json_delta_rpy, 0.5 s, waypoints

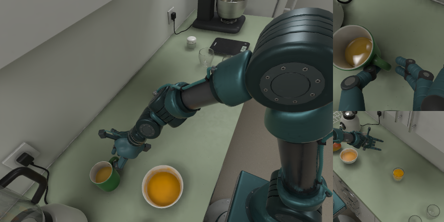R 577 120 68, 54 35 -76, 51 -86 -3, 26, tips 0 -23 144, 35 102 129, 12 21 146, -12 21 146, -35 102 129. Camera 229 263 666, 36 -53 -77, -88 -47 -10

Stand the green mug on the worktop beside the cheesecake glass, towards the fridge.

{"arm": {"position": {"x": 0.2, "y": 0.1, "z": 0.4}, "rotation": {"roll": 0.0, "pitch": -0.1, "yaw": -0.1}, "grip": 0.14, "thumb": {"thumb_x": 0.0, "thumb_y": 4.0, "thumb_z": 0.0}, "index": {"index_x": 0.0, "index_y": 0.7, "index_z": 0.1}, "middle": {"middle_x": 0.0, "middle_y": -4.0, "middle_z": 0.0}, "ring": {"ring_x": 0.0, "ring_y": -4.0, "ring_z": 0.0}, "little": {"little_x": 0.0, "little_y": 0.7, "little_z": 0.2}}}
